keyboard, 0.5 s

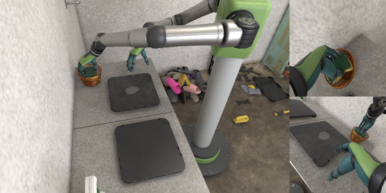R -34 705 983, 12 96 -26, -82 -5 -57, 96, tips 15 -12 123, 21 106 124, 4 106 125, -13 107 122, -28 104 102. L -321 693 921, 0 100 0, 99 0 14, 40, tips 16 -14 125, 21 -70 126, 4 -69 126, -13 -65 122, -27 -64 110. Camera 763, 0 70 72, 100 1 0

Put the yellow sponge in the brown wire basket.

R> a35 f8 w26 k9 e16 l6 L> d1 f16 z23 thumb 1 19 0 index 0 -21 0 middle 1 -21 0 ring -1 -24 1 little -1 -23 0
